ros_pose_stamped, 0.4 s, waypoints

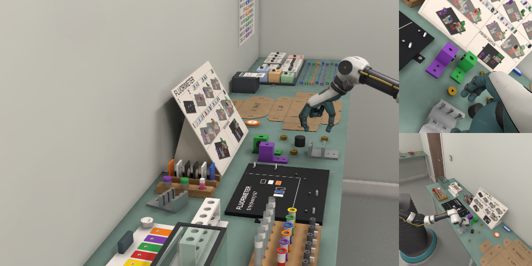R 633 -328 83, 0 0 -100, 96 28 0, 53, tips 15 15 124, 24 83 126, 6 83 125, -10 40 65, -21 39 59. Base. Camera 58 1275 670, 51 -79 -34, -85 -53 -3
pose: {position: {x: 0.6334, y: -0.3282, z: 0.0833}, orientation: {x: 0.599, y: 0.801, z: -0.001, w: 0.000}}
gripper: {position: 0.0525}
thumb: {thumb_x: 0.0152, thumb_y: 0.0151, thumb_z: 0.1242}
index: {index_x: 0.0236, index_y: 0.0825, index_z: 0.1256}
middle: {middle_x: 0.0064, middle_y: 0.0828, middle_z: 0.1246}
ring: {ring_x: -0.0098, ring_y: 0.0398, ring_z: 0.0655}
little: {little_x: -0.0212, little_y: 0.0388, little_z: 0.0589}
base: {forward: 0.0000, left: 0.0000, turn_left: 0.000}

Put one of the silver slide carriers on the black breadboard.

pose: {position: {x: 0.6345, y: -0.3284, z: 0.0744}, orientation: {x: 0.599, y: 0.801, z: -0.001, w: 0.000}}
gripper: {position: 0.0617}
thumb: {thumb_x: 0.0152, thumb_y: 0.0084, thumb_z: 0.1245}
index: {index_x: 0.0233, index_y: 0.0856, index_z: 0.1256}
middle: {middle_x: 0.0063, middle_y: 0.0853, middle_z: 0.1244}
ring: {ring_x: -0.0099, ring_y: 0.0399, ring_z: 0.0665}
little: {little_x: -0.0209, little_y: 0.0388, little_z: 0.0602}
